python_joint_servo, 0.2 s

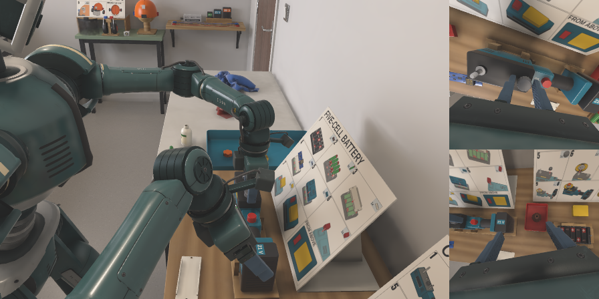R joints 76 58 -64 125 -113 85 48, 473 -200 1077, 52 13 -84, 26 -97 0, 88. L joints 85 22 -85 84 -95 92 65, 506 72 984, 0 0 -100, 7 -100 0, 35. Torso joints 430. Base. Camera 390 -604 1511, 6 86 -51, 100 -5 4
right.servo_j([1.330, 1.011, -1.116, 2.177, -1.964, 1.476, 0.841])
right.gripper.move(0.088)
left.servo_j([1.485, 0.381, -1.487, 1.457, -1.657, 1.612, 1.143])
left.gripper.move(0.035)
torso.move(0.430)
base.move(0.000, 0.000, 0.000)

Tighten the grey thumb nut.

left.servo_j([1.475, 0.379, -1.472, 1.457, -1.669, 1.623, 1.661])
